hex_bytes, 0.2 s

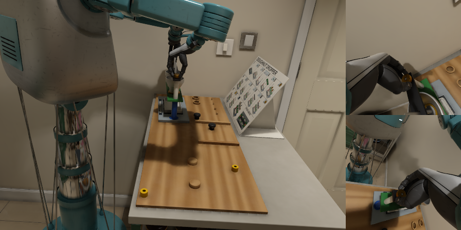R 35 306 1107, 0 100 0, -83 0 55, 20, tips 14 27 124, 23 60 124, 4 64 126. L 25 305 1361, 0 100 0, 20 0 -98, 20, tips 15 -26 124, 20 -63 126, 3 -61 125. Base. Camera 532, 3 41 91, 100 -7 0

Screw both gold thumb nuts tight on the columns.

800800800800800800F348128027FE7F47F67FF800800800800800800800800800F0A800800800800800800800800800800800800
